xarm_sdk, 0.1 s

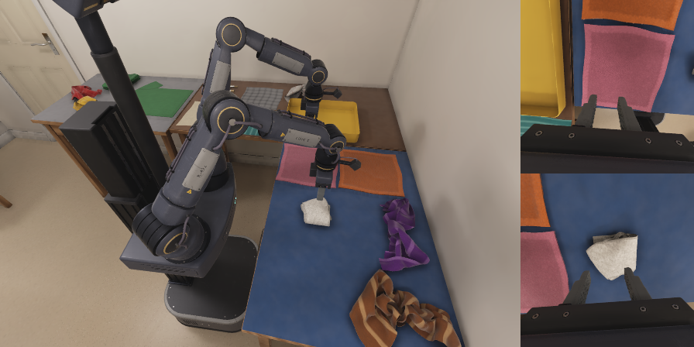R 490 70 922, 0 0 -100, -7 -100 0, 54. L 451 369 980, 0 0 -100, -7 -100 0, 33. Base. Camera 387 -501 1589, -13 68 -72, 99 13 -5
right.set_servo_cartesian([490.5, 69.7, 921.7, 180.0, -0.1, -4.2])
right.set_gripper_position(415)
left.set_servo_cartesian([451.2, 369.1, 980.4, -180.0, 0.0, -4.0])
left.set_gripper_position(254)
base.move(0.0, 0.0, 0.0)

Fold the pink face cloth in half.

right.set_servo_cartesian([490.5, 67.2, 921.9, 180.1, -0.1, -4.2])
left.set_servo_cartesian([451.2, 366.5, 981.3, -179.8, 0.0, -4.0])
base.move(0.0, 9.9, 0.0)
